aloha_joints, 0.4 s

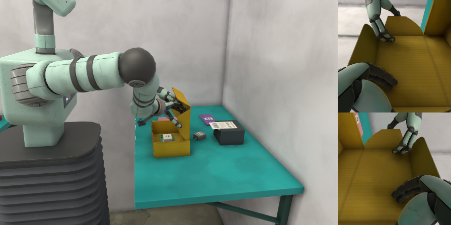R joints 103 46 -113 121 13 -68 97, 517 -25 165, 74 -5 -67, 36 87 34, 66, tips 12 -4 104, 18 75 105, 4 75 106. L joints 38 66 -42 125 31 -39 18, 520 171 163, 74 2 -67, -33 89 -33, 57, tips 14 -5 104, 17 -75 105, 4 -75 105. Torso joints 260. Base. Camera 343 -929 541, 13 93 -36, 99 -14 0
[0.666, 1.155, -0.736, 2.179, 0.547, -0.688, 0.307, 0.71, 0.014, -0.005, 0.104, 0.017, -0.075, 0.105, 0.004, -0.075, 0.105, 1.803, 0.810, -1.975, 2.118, 0.221, -1.181, 1.686, 0.82, 0.012, -0.004, 0.104, 0.018, 0.075, 0.105, 0.004, 0.075, 0.106, 0.260, 0.000, 0.000, 0.000]

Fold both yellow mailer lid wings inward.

[0.667, 1.093, -0.736, 2.206, 0.524, -0.778, 0.343, 0.70, 0.014, -0.006, 0.104, 0.017, -0.075, 0.105, 0.003, -0.076, 0.105, 1.799, 0.744, -1.940, 2.107, 0.302, -1.252, 1.686, 0.74, 0.014, 0.002, 0.105, 0.018, 0.075, 0.105, 0.004, 0.075, 0.106, 0.260, 0.000, 0.000, 0.000]
